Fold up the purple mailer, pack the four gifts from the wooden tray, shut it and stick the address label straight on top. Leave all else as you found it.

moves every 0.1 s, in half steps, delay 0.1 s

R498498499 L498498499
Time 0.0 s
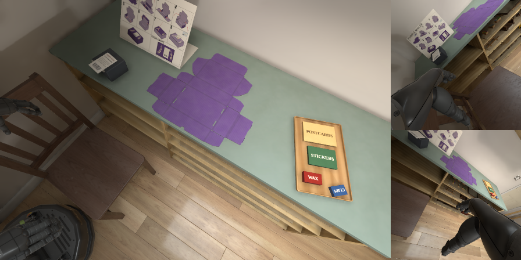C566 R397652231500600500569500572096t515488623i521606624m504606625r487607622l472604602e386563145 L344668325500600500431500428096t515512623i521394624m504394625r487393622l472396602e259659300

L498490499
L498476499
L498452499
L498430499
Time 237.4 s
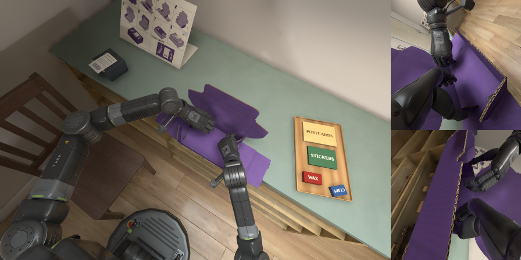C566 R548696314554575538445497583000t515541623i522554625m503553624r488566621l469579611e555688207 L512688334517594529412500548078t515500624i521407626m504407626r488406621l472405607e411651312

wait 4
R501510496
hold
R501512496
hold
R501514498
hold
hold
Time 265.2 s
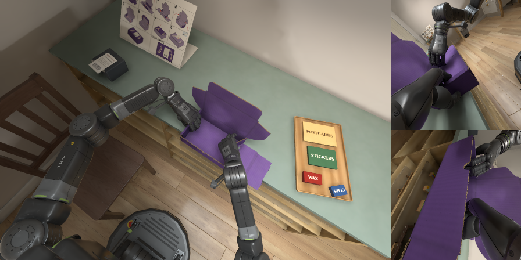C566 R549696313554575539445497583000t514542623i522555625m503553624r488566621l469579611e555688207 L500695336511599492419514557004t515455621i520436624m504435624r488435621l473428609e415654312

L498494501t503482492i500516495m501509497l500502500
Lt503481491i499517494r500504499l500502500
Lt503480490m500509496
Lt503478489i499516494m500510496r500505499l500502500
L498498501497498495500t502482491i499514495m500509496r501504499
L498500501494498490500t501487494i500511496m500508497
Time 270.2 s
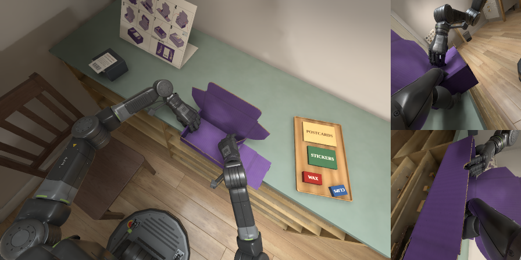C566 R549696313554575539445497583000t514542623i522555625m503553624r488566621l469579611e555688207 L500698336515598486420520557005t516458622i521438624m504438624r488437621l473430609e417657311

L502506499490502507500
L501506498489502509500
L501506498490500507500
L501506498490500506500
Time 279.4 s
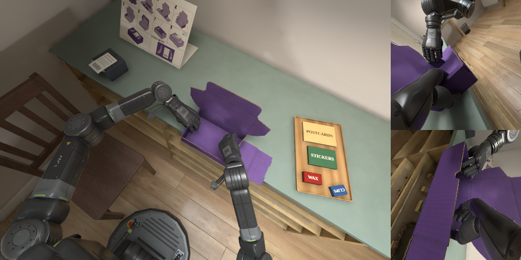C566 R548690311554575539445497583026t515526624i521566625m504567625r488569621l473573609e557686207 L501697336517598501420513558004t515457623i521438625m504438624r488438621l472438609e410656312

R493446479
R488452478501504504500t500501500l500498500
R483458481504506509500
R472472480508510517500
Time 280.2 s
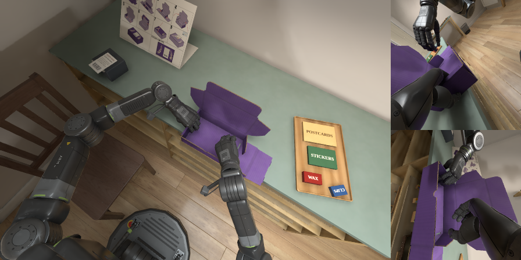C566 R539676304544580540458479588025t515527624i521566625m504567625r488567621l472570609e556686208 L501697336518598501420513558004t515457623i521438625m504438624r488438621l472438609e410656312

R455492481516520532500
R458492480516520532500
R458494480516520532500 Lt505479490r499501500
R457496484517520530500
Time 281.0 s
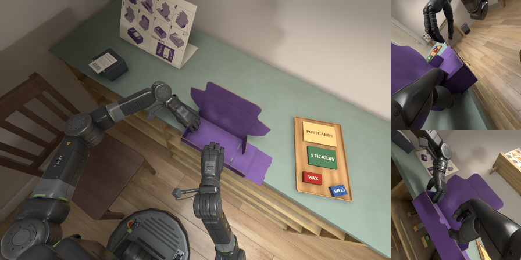C566 R520677299523582552498447585025t515527624i521566625m504567625r488567621l472570609e540703206 L501697336517598501420513558004t516457623i521438625m504438624r487438621l472438609e410656312

R440526506533522507500e471528477
R440528506533524507500e469524483
R440530508533524507500e452530486
R441528510531522507500e432534489
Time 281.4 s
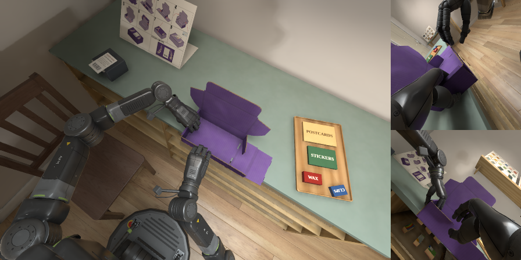C566 R508682301528571565514430570025t515527624i521566625m504567625r488567621l472570609e533710202 L501697336517598501420514558004t516457623i522438625m504438624r487438621l472438609e410656312

R437532516527518506500
R438530528522514504500
R442532538514510502500
R454526537
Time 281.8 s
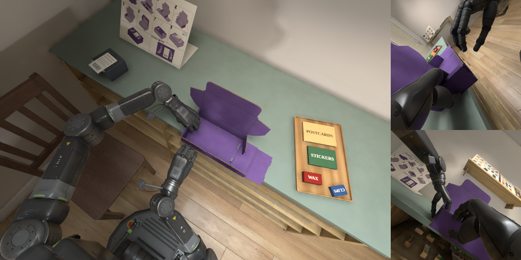C566 R496688306534560573525420555025t515527624i521566625m504567625r488567621l472570609e518716201 L501697336518598501420514558004t516457623i522437625m504438624r487438621l472438609e410656312

R469520529 Li499512495m501507497r501502500
R486506515502500501500
hold
R501498498
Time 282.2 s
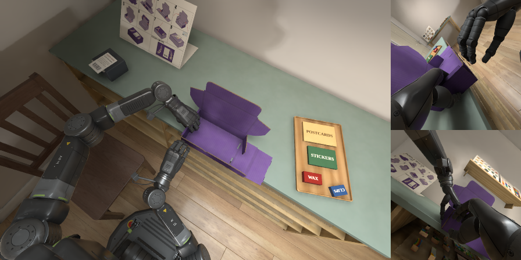C566 R490691311535559573525419553025t515527624i521566625m504567625r488567621l472570609e510716204 L501697336518598501420514558004t516457623i521437624m504438624r488438622l472438609e410656312

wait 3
Lt504480490r500503499l500500501
R503496497e510496503
Li499512496l500501500
R503496497 Ll500502499
R501500496
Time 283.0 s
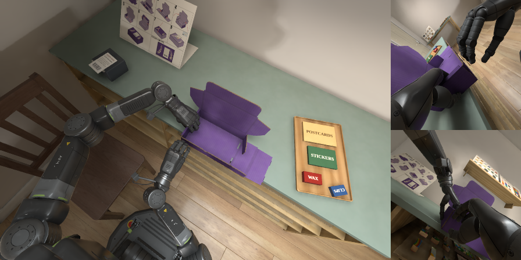C566 R491691311535559573526419553025t515527624i521566625m504567625r488567621l472570609e511715204 L500697336518598501420513558004t516456622i521437624m504438624r488439621l472438610e410656312

hold
hold
R501498498498504501500e498498508
R503498497498510501500e498494516
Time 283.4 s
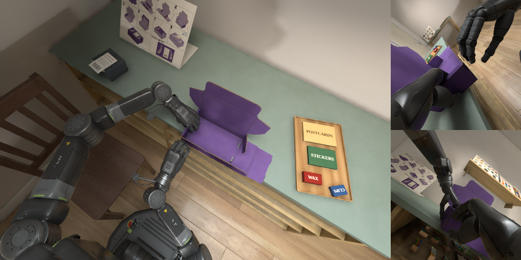C566 R491691311535559573525419553025t515527624i521566625m504567625r488567621l472570609e511716204 L500697336517598501420514558004t516456622i521437625m504438624r488439621l472439609e410656312

R502496499498514501500e494492521
R504496501498514501500e492490523
R503496503497512503500e497488524
R505498504498508501500
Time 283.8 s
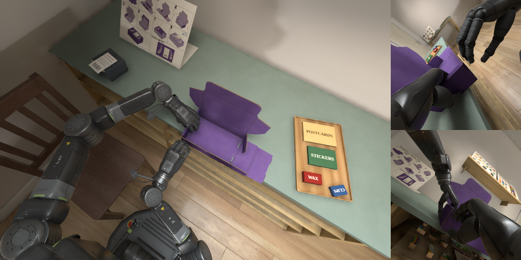C566 R491691311540560569531420552025t515527624i521566625m504567625r488567621l472570609e510714208 L500697336517598501420514558004t516456622i521437625m504438624r488439621l472439609e410656312

R507498506e514488518
R507498506e518488518
R509498507e522486517
R507498506e518486516 Lt503480491i499513496l501500500
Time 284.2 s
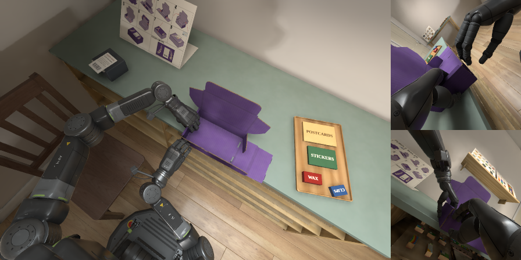C566 R493691312542561567533421552025t515527624i521566625m504566625r488567621l472570609e513712211 L501697336518598501420514558004t516456622i521437625m504438624r488439621l472439609e410656312

R506498508e518486516
R507498506e517486515
R505498505m500501500e515486513
R503500503e513488512
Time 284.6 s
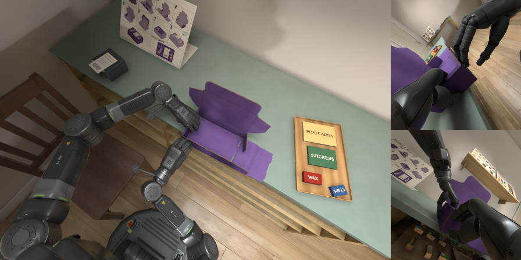C566 R494691314542561567533421552024t515527624i521566625m504566625r488567621l472570609e516709214 L501697336518598501420514558004t516456623i520437625m504438624r488439621l473439609e410656312

Rm500502501e508492508
hold
Ri501501500
hold
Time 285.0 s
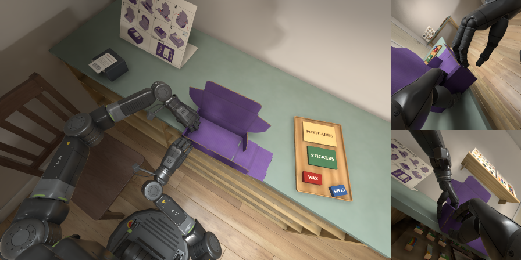C566 R494691314542561567533421552025t515527624i521566625m504566625r488567621l472570609e518708215 L501697336518598501420514558004t516456623i520437625m504438624r488439621l473439609e410656312

Rm500502500
hold
hold
Ri499500500 Lt504471483i500518492m500509496r500503499
Lt505467480i500521491m500510496l499501500
hold
Lt505467480r501504499l500501500
Lm501511496
Ll501501500
hold
hold
Rm501502501
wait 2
R499498496t500495500i500506500m500508501r500506500l500505500
R498498491
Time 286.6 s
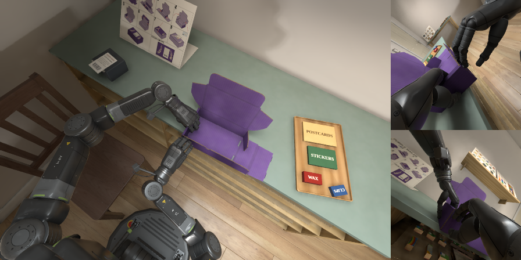C566 R494691314542561567533421552025t515527624i521567625m504567625r488567621l472570609e518708215 L501697336518598501420514558003t516456622i521437625m504439624r488440621l473440609e410656312

R497496482500496500500m500508500
R498494477498494501500t500498500m500505500
R506486473493488502500m500500499
R518476474491484504500m500497499
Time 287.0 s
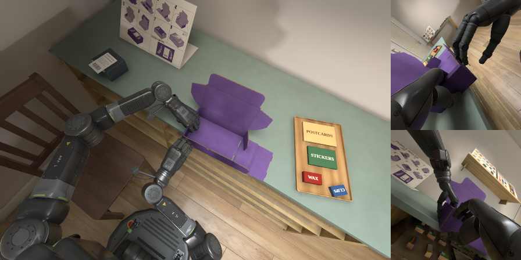C566 R493691312541562567532421553037t515522624i521572625m504576626r488573621l473574609e519709213 L501697336518598501420514558003t516456622i521437625m504439624r488440621l473440609e410656312

R536462475484478504500e562482486
R548452476480472505500e577470491
R555446476476468504500e587458493
R554450478475468501500e585452493
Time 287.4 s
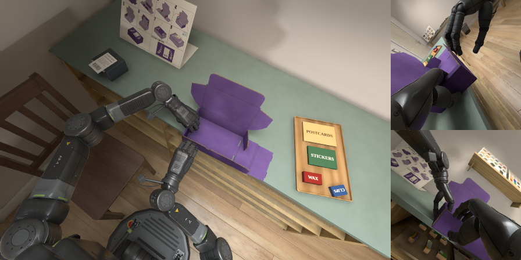C566 R499685307529570566525428565036t515521624i521573625m504573625r488573621l473574609e530706211 L501697336518598501420514558003t516456622i521437625m504439624r488440621l473440609e410656312

R555458482476470495500e584446490
R554468484477472492500e581442485
R556480487477472485500
R553486490478472481500
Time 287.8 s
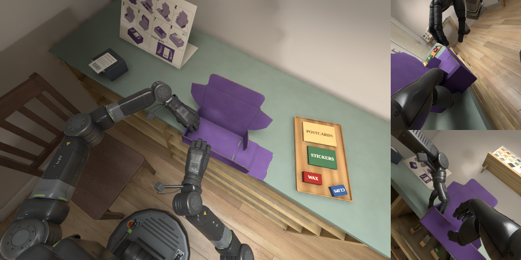C566 R510678303518580558508440580036t515521624i521573625m504573625r488573621l473574609e547695208 L501697336518598501420514558003t516456622i521437625m504439624r488440621l473440609e410656312

R554490492479472479500
R554490492479472479500
R554490492479472479500
R554490492481472480500
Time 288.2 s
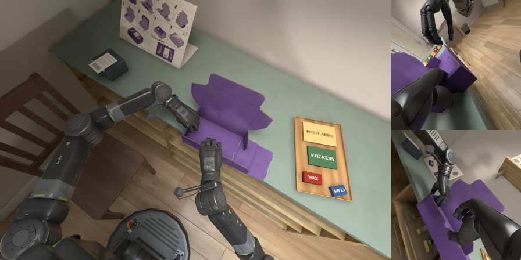C566 R521676301519585549484454587036t515521624i521573625m504573625r488573621l473574609e560683204 L501697336517598501420514558003t516456622i521437625m504439624r488440621l473440609e410656312

R554490492481472480500
R554492492479472478500
R552494494481472478500
R549496495485470481500
